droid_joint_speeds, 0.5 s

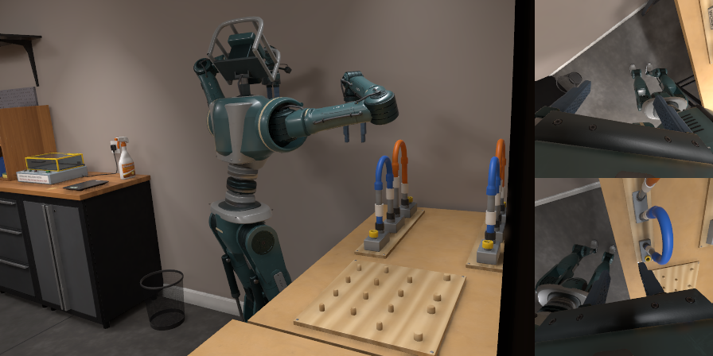R joints 102 58 -78 124 -71 105 40, 346 -216 364, 0 0 -100, 49 -87 0, 50. L joints 0 132 34 114 142 -96 24, 302 270 504, 0 -1 -100, -27 -96 1, 110. Torso joints 485. Base. Camera -710 -1466 585, 47 86 -21, 87 -49 -8

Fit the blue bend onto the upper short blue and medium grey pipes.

done
